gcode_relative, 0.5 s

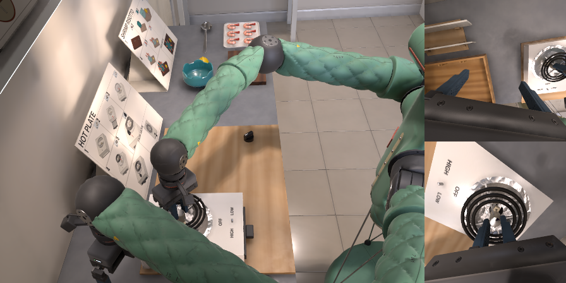R 643 441 132, 0 0 -100, 40 92 0, 23. L 608 706 287, 0 0 -100, 0 -100 0, 110. Camera 209 1043 1053, 34 -65 -68, -91 -40 -7

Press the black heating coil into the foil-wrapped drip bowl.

T1 G91 G1 X-0.3 Y0.8 Z-9.7 A0.0 B0.0 C0.0 S0.1
T2 G91 G1 X-0.5 Y0.5 Z0.0
